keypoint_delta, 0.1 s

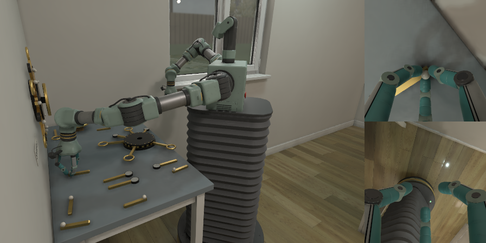R -80 481 1625, 0 100 0, 94 0 33, 48, tips 0 -32 146, 28 16 146, -27 16 146. L -474 542 837, -9 99 -5, -96 -10 -27, 12, tips 0 14 147, 11 -7 148, -12 -7 148. Base. Camera 1404, 0 35 94, 100 -1 0

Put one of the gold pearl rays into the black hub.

R500500500504500502496500499t500500500i500500499m500499500 L500500500510500503488498497t500492495i488507492m512506492 B500500500
